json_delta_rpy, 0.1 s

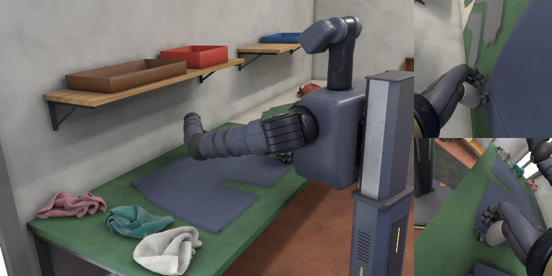R 382 -179 15, 0 0 -100, -23 97 0, 27, tips 16 31 122, 21 72 125, 4 74 124, -12 73 122, -28 75 109. L 753 65 16, 36 19 -91, -47 88 0, 26, tips 15 -31 122, 20 -71 124, 4 -73 124, -12 -73 122, -28 -75 109. Base. Camera -634 1004 647, 76 -56 -32, -61 -79 -5

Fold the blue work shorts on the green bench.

{"right": {"grip": 0.02, "thumb": {"thumb_x": -0.3, "thumb_y": 4.5, "thumb_z": -1.3}, "index": {"index_x": 0.0, "index_y": -3.6, "index_z": -1.4}, "middle": {"middle_x": 0.0, "middle_y": -4.3, "middle_z": -0.3}, "ring": {"ring_x": 0.0, "ring_y": -2.2, "ring_z": 0.0}, "little": {"little_x": 0.0, "little_y": -2.3, "little_z": 0.0}}, "left": {"grip": 0.01, "thumb": {"thumb_x": 0.7, "thumb_y": -2.7, "thumb_z": 0.4}, "index": {"index_x": -0.1, "index_y": 2.1, "index_z": 0.2}, "middle": {"middle_x": 0.0, "middle_y": 3.0, "middle_z": 0.3}, "ring": {"ring_x": 0.0, "ring_y": 2.4, "ring_z": 0.0}, "little": {"little_x": 0.0, "little_y": 2.8, "little_z": 0.0}}}
